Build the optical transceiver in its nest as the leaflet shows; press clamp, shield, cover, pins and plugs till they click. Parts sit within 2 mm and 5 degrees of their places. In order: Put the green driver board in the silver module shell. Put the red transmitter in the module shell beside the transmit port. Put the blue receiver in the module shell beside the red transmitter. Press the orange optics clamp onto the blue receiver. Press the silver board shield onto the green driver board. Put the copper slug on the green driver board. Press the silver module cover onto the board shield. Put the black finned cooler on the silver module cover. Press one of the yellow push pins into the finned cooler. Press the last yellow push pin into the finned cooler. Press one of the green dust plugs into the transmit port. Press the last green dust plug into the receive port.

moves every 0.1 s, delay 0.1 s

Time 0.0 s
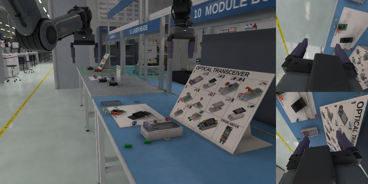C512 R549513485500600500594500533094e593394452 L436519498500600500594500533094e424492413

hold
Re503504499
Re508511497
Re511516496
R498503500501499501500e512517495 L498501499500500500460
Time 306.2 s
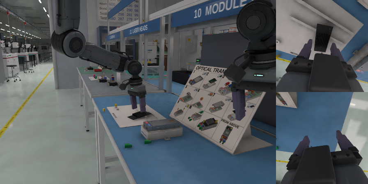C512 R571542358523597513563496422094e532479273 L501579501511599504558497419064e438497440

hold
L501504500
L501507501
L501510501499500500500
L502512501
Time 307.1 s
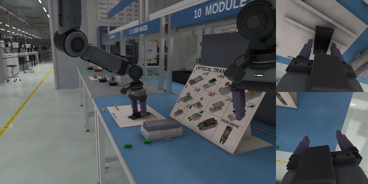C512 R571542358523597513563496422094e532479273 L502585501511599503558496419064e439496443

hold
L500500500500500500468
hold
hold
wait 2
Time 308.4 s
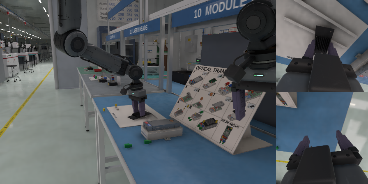C512 R571542358523597513563496422094e532479273 L502584501511599503558496419045e439496443

L505471492500502501500
L509463481500505502500
L516470465500507503500
L523484451499508504500
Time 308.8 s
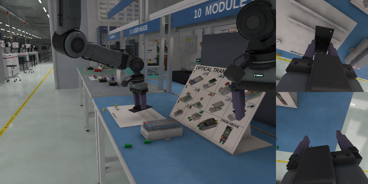C512 R571542358523597513563496422094e532479273 L505571495509600503555497416045e441498434

L528494443499509504500
L528498442499510504500
L527500443499510503500
L526500445499509503500
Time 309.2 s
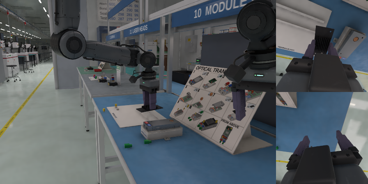C512 R571542358523597513563496422094e532479274 L517568471503600501542500409045e441498429

L523500452499507502500
L519500461499505501500
L512501474
L507502485500501500500
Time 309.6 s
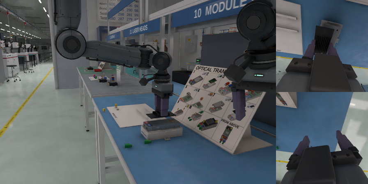C512 R571542357523597513563496422094e532479273 L526569451500600500533500406045e444498429

L503505494500501500500
L501506499
L500506500
L500504500
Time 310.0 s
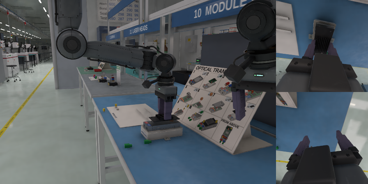C512 R571542358523597513563496422094e532479273 L528571449500600500533500405045e444498431

L500502501
hold
hold
L500500500
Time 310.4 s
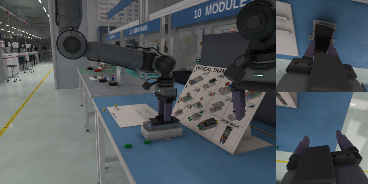C512 R571542358523597513563496422094e532479273 L528572449500600500533500405045e444498431

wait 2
L500501500
L500503500
L500504500
L501504500499500500500
L500503500
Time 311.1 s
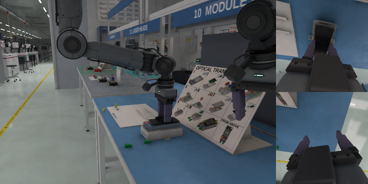C512 R571542358523597513563496422094e532479273 L528573449500600500533500405045e444498432

hold
L499501499
hold
hold
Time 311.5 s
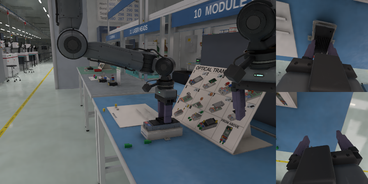C512 R571542358523597513563496422094e532479273 L528574449501600499533499406045e444498432

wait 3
L500501500500500501510
L500501500500500500507
hold
hold
L501499500
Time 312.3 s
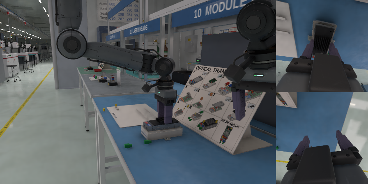C512 R571542358523597513563496422094e532479273 L528574449501600499533499406052e444498432

hold
hold
hold
L500493500
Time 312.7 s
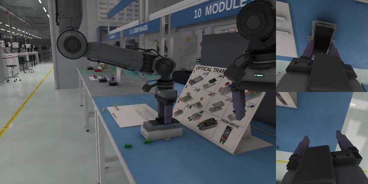C512 R571542358523597513563496422094e532479273 L528574449501600499533499406052e444498432

L498485503
L491482515
L481483530500500501476
L472489543
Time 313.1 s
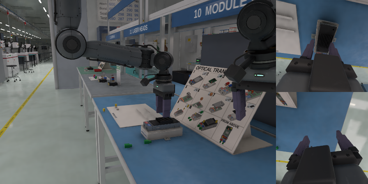C512 R571542357523597513563496422094e532479273 L524567455501600499533499406052e443498426

L467496549
L466499552
L466499552
L466500553e507500513
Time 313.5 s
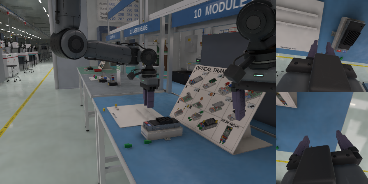C512 R571542358523597513563496422094e532479273 L509565478501600499533499405028e445499424

L466500552e507500520
L466499553
L466499552
L467500552
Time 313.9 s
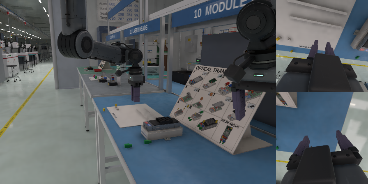C512 R571542358523597513563496423094e532479273 L495566498501600499533499406028e447498431

L466500552501500501500
L466499552
L466500551
L467503551
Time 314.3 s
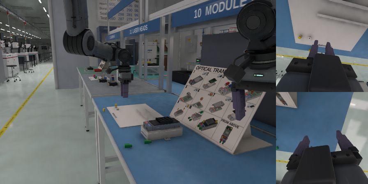C512 R571542358523597513563496422094e532479273 L478566523500600499533499405028e445495451

L469508548
R500500500 L477517535
L486525521
L494523508
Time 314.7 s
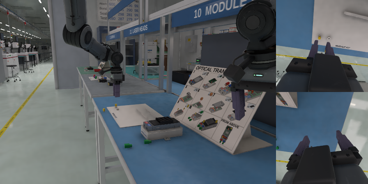C512 R571542358523597513563496422094e532479273 L468573539500600499533499405028e439487467

L498516502
L500509500
hold
hold
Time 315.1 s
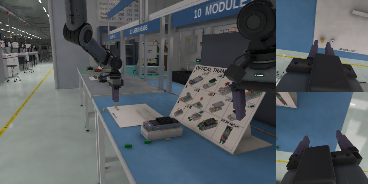C512 R571542357523597513563496422094e532479273 L467577540500600500533500405028e439486468

hold
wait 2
L501504499
L501508499
L501512500
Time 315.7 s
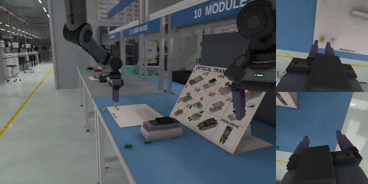C512 R571542358523597513563496422094e532479273 L467578540500600500533500405028e439486468

L501514501
L501512500
L501507499
L500503500
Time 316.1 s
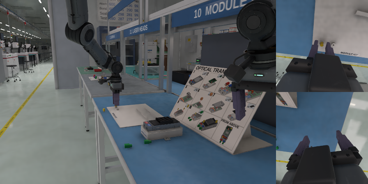C512 R571542358523597513563496422094e532479273 L468584540500600500533500405028e441485470

L500501500
hold
L500500500500500500472
hold
L500500500
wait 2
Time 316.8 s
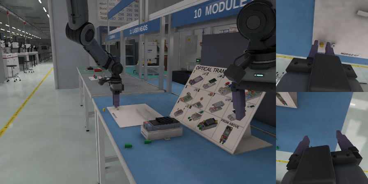C512 R571542358523597513563496422094e532479273 L468584540500600500533500405028e441485470

hold
hold
hold
hold
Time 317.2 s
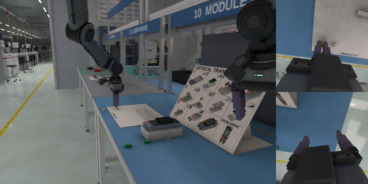C512 R571542358523597513563496422094e532479273 L468584540500600500533500405011e441485470

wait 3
L501500499
hold
hold
L500494498
L501485498
L503472494
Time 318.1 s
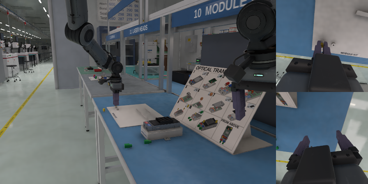C512 R571542358523597513563496422094e532479273 L468582540500600500533500405010e440485470

L506463490
L512466476
L520474460
L525487450
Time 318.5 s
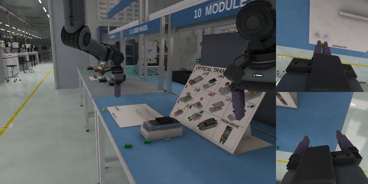C512 R571542358523597513563496422094e532479273 L473567529500600501533501405010e441492456

L526497447
L527500447
L528500446
L528501446
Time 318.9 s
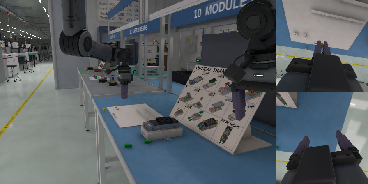C512 R571542358523597513563496422094e532479273 L484565509500600500533500405010e445497441

L527501447
L527500447
L527500447
L527500447
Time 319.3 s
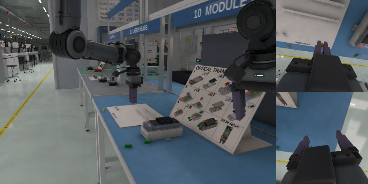C512 R571542357523597513563496422094e532479273 L498565482500600500533500406010e441498423

L527500448
L527500448
L525501450
L521502457
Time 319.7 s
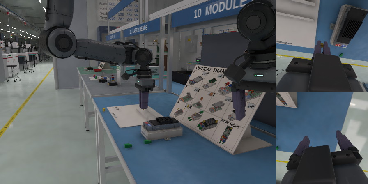C512 R571542357523597513563496422094e532479273 L509566459499600500533500406010e435497421

L517502467
L512503479
L507505488
L502506496
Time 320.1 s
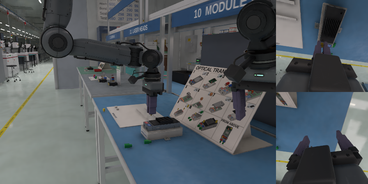C512 R571542357523597513563496422094e532479273 L515567449500600500533500406010e434497424

L500506499
L500506500
L500505500
hold
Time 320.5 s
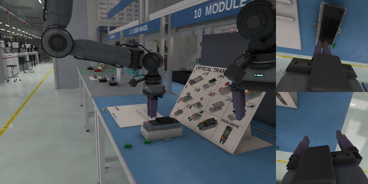C512 R571542358523597513563496422094e532479273 L515570448500600500533500406010e433497426

L500501500
hold
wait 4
L500502501
L500504502500500499500
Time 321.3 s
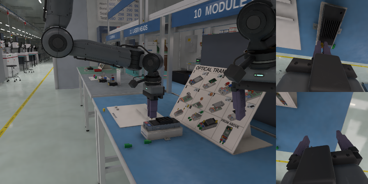C512 R571542358523597513563496422094e532479273 L515570448500600500533500405010e433497427

L500505501
L500505500
L500505500
L500506500
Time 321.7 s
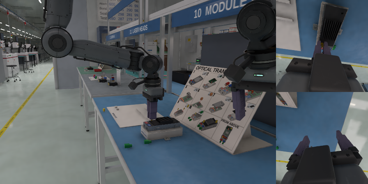C512 R571542358523597513563496422094e532479273 L515572449501600500533500405010e433497429

L500506500
L500506500
L500507500
L500508500
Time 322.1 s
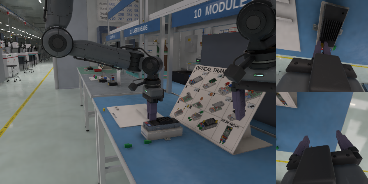C512 R571542358523597513563496422094e532479273 L515573449501600500533500406010e433497430

hold
hold
L500503500
L500501500500500500510
L500500500500500500507
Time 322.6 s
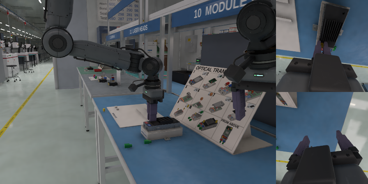C512 R571542358523597513563496422094e532479273 L515574449501600500533500405010e433497430

hold
hold
hold
hold
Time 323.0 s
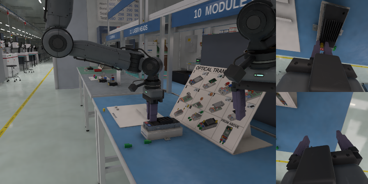C512 R571542358523597513563496422094e532479273 L515574449501600500533500405017e433497430

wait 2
L500493500
L498485503
L489482514
L476484528500500500511
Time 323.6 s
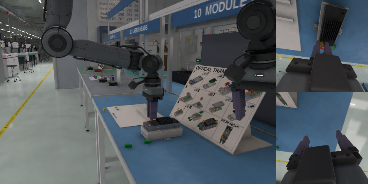C512 R571542358523597513563496422094e532479273 L515570449501600500533500405017e433497427

L466490540
L461497546
L460500549
L460500549e513503503
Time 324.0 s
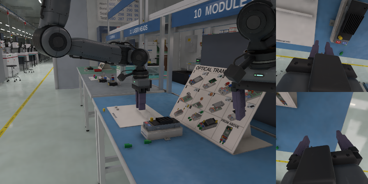C512 R571542357523597513563496422094e532479273 L499566468501600500533499405028e435497416

L460500549
L460500550
L460500549e514503518
L461500549e511502523
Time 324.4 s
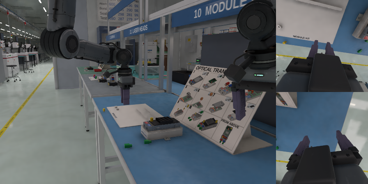C512 R571542358523597513563496422094e532479273 L483566487501600500533499405028e439498420

L461500549e505500529
L460500550e497498533
L461504548
L464511544
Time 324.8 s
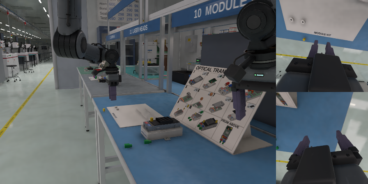C512 R571542358523597513563496423094e532479273 L463566511501600499533499405028e440497437

L474521532
L485529518
L494526506
L498517501
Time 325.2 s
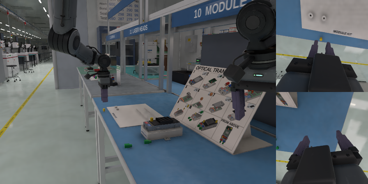C512 R571542358523597513563496422094e532479273 L453576523501600499533499405028e430493448

L500508500
hold
hold
L500504499500500501500
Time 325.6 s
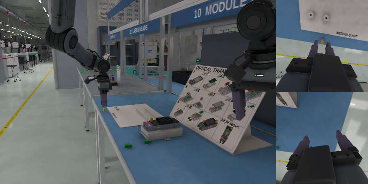C512 R571542358523597513563496422094e532479273 L453579523501600500533500405028e429493448

L500508498
L499512498
L499514499
L499511500
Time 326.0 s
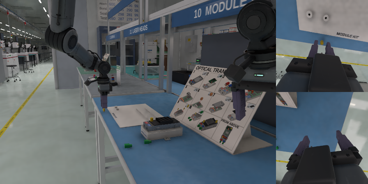C512 R571542358523597513563496422094e532479273 L453583522500600500533500405028e429492449

L500506500
L501503500
L500501500
hold
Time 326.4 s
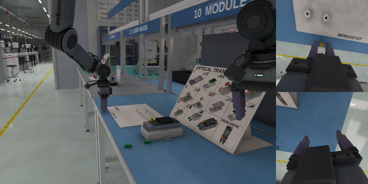C512 R571542357523597513563496422094e532479273 L453586522500600500533500405028e429492450

L500500500501500500472
hold
hold
hold
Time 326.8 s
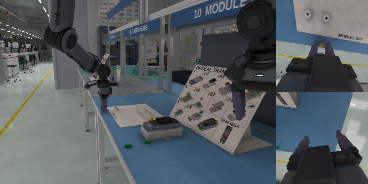C512 R571542357523597513563496422094e532479273 L453586522500600501533501405028e428492449

hold
hold
hold
hold
L500492500
